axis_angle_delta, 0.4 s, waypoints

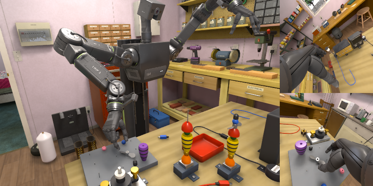R 407 -481 67, 32 13 -94, 38 -92 0, 27, tips 12 12 105, 12 66 105, 6 36 62, -8 34 56, -18 33 50. L 553 133 426, 0 0 -100, -100 0 0, 81, tips 13 10 103, 18 -89 104, 3 -90 105, -11 -90 102, -24 -88 86. Base. Camera 852 -763 419, -72 62 -31, 66 75 -5

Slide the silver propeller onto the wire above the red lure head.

right position: 1.2 0.4 -1.4; rotation: -0.24 0.97 0.00 0.8; gripper: 1.8; thumb: 0.0 0.7 0.0; index: 0.0 -0.8 0.0; middle: 0.0 0.0 -0.1; ring: 0.0 0.0 0.0; little: 0.0 0.0 -0.1
left position: 0.0 0.0 0.0; rotation: -0.68 -0.72 -0.08 0.1
base: 0.0 0.0 0.0
